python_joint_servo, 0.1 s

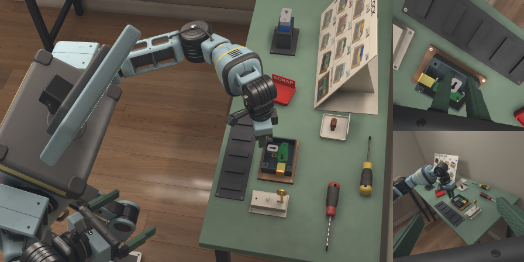R joints 105 63 -6 119 -67 79 9, 403 -263 1255, 54 79 -29, 82 -57 -1, 110. L joints 127 30 -81 80 -88 100 -111, 600 181 940, 2 -2 -100, -33 94 -3, 21. Torso joints 322. Base. Camera 765 -792 2355, -20 55 -81, 97 22 -9
right.servo_j([1.835, 1.103, -0.099, 2.069, -1.162, 1.380, 0.163])
right.gripper.move(0.110)
left.servo_j([2.223, 0.530, -1.412, 1.388, -1.540, 1.752, -1.937])
left.gripper.move(0.021)
torso.move(0.322)
base.move(0.000, 0.000, 0.000)

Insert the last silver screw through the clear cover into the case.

left.servo_j([2.229, 0.469, -1.408, 1.389, -1.535, 1.754, -1.419])
